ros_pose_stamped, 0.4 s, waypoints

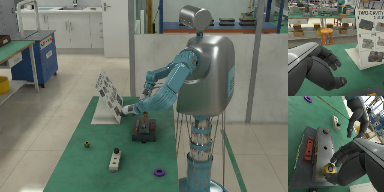R 340 118 117, 0 3 -100, 14 99 3, 26, tips 15 25 124, 24 67 125, 6 67 125. L 374 269 147, 30 -62 -73, -90 -44 0, 29, tips 15 -25 124, 23 -68 125, 7 -69 125. Base. Camera -476 1826 983, 40 -83 -38, -90 -43 -1
right_pose: {position: {x: 0.3402, y: 0.1182, z: 0.1165}, orientation: {x: -0.071, y: -0.997, z: -0.013, w: 0.000}}
right_gripper: {position: 0.0264}
right_thumb: {thumb_x: 0.0154, thumb_y: 0.0253, thumb_z: 0.1243}
right_index: {index_x: 0.0242, index_y: 0.0669, index_z: 0.1254}
right_middle: {middle_x: 0.0063, middle_y: 0.0665, middle_z: 0.1253}
left_pose: {position: {x: 0.3743, y: 0.2692, z: 0.1471}, orientation: {x: 0.788, y: -0.493, z: 0.314, w: 0.195}}
left_gripper: {position: 0.0286}
left_thumb: {thumb_x: 0.0154, thumb_y: -0.0248, thumb_z: 0.1241}
left_index: {index_x: 0.0234, index_y: -0.0682, index_z: 0.1249}
left_middle: {middle_x: 0.0065, middle_y: -0.0686, middle_z: 0.1254}
base: {forward: 0.0000, left: 0.0000, turn_left: 0.000}

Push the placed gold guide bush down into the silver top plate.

right_pose: {position: {x: 0.3404, y: 0.1182, z: 0.1046}, orientation: {x: -0.071, y: -0.997, z: -0.013, w: 0.000}}
right_gripper: {position: 0.0187}
right_thumb: {thumb_x: 0.0155, thumb_y: 0.0287, thumb_z: 0.1243}
right_index: {index_x: 0.0241, index_y: 0.0640, index_z: 0.1253}
right_middle: {middle_x: 0.0072, middle_y: 0.0647, middle_z: 0.1252}
left_pose: {position: {x: 0.3746, y: 0.2692, z: 0.1472}, orientation: {x: 0.788, y: -0.493, z: 0.314, w: 0.195}}
left_gripper: {position: 0.0285}
left_thumb: {thumb_x: 0.0155, thumb_y: -0.0245, thumb_z: 0.1241}
left_middle: {middle_x: 0.0065, middle_y: -0.0684, middle_z: 0.1254}
base: {forward: -0.0002, left: 0.0002, turn_left: 0.000}
